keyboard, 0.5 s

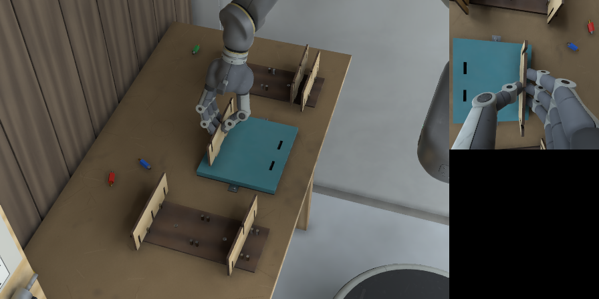R -49 1136 1106, -21 94 -27, -93 -11 34, 0, tips 0 -13 175, 30 10 178, 0 9 177, -30 8 178. Base. Camera 2083, -3 74 67, 100 3 0

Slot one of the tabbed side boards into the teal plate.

> f8
